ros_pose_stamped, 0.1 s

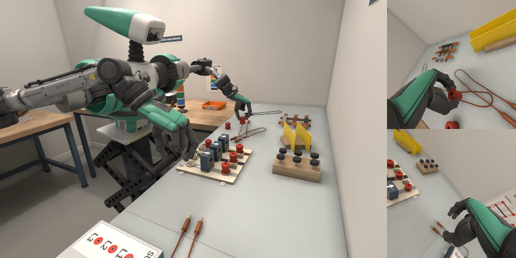R 458 -326 992, 0 -1 -100, 94 34 0, 38, tips 15 20 124, 23 73 126, 6 74 125, -10 40 66, -21 39 60. L 428 325 875, 1 0 -100, -71 -71 -1, 22, tips 15 -29 124, 24 -65 125, 7 -67 125, -10 -42 57, -21 -41 51. Base. Camera 718 -676 1216, -47 81 -36, 87 49 -6
right_pose: {position: {x: 0.4579, y: -0.3259, z: 0.9916}, orientation: {x: 0.574, y: 0.819, z: -0.003, w: 0.001}}
right_gripper: {position: 0.0383}
right_thumb: {thumb_x: 0.0151, thumb_y: 0.0202, thumb_z: 0.1240}
right_index: {index_x: 0.0234, index_y: 0.0735, index_z: 0.1256}
right_middle: {middle_x: 0.0063, middle_y: 0.0735, middle_z: 0.1255}
right_ring: {ring_x: -0.0096, ring_y: 0.0399, ring_z: 0.0663}
right_little: {little_x: -0.0209, little_y: 0.0390, little_z: 0.0600}
left_pose: {position: {x: 0.4283, y: 0.3251, z: 0.8753}, orientation: {x: -0.924, y: 0.382, z: -0.004, w: 0.003}}
left_gripper: {position: 0.0220}
left_thumb: {thumb_x: 0.0153, thumb_y: -0.0288, thumb_z: 0.1241}
left_index: {index_x: 0.0236, index_y: -0.0649, index_z: 0.1252}
left_middle: {middle_x: 0.0066, middle_y: -0.0667, middle_z: 0.1248}
left_ring: {ring_x: -0.0096, ring_y: -0.0418, ring_z: 0.0565}
left_little: {little_x: -0.0215, little_y: -0.0408, little_z: 0.0511}
base: {forward: 0.0000, left: 0.0000, turn_left: 0.000}

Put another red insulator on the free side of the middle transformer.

right_pose: {position: {x: 0.4581, y: -0.3262, z: 0.9913}, orientation: {x: 0.574, y: 0.819, z: -0.003, w: 0.000}}
right_gripper: {position: 0.0385}
right_thumb: {thumb_x: 0.0153, thumb_y: 0.0196, thumb_z: 0.1240}
right_middle: {middle_x: 0.0062, middle_y: 0.0736, middle_z: 0.1255}
right_ring: {ring_x: -0.0097, ring_y: 0.0398, ring_z: 0.0662}
right_little: {little_x: -0.0207, little_y: 0.0391, little_z: 0.0601}
left_pose: {position: {x: 0.4152, y: 0.2606, z: 0.8810}, orientation: {x: -0.924, y: 0.382, z: -0.002, w: 0.001}}
left_gripper: {position: 0.0075}
left_thumb: {thumb_x: 0.0163, thumb_y: -0.0438, thumb_z: 0.1191}
left_index: {index_x: 0.0225, index_y: -0.0573, index_z: 0.1232}
left_middle: {middle_x: 0.0063, middle_y: -0.0590, middle_z: 0.1220}
left_ring: {ring_x: -0.0106, ring_y: -0.0427, ring_z: 0.0556}
left_little: {little_x: -0.0215, little_y: -0.0418, little_z: 0.0511}
base: {forward: -0.0001, left: 0.0000, turn_left: 0.000}
